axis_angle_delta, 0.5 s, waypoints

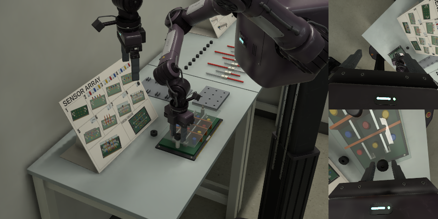R 303 -161 924, 0 0 -100, -45 89 0, 42. L 512 -12 1336, 0 0 -100, 0 -100 0, 110. Base. Camera 764 1112 1967, -25 -79 -56, -95 30 0

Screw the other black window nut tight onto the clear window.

right position: 0.5 -1.2 2.7; rotation: 0.01 0.01 1.00 14.8
left position: 0.0 0.0 0.0; rotation: 0.25 0.95 0.19 0.1
base: 0.0 0.0 0.0
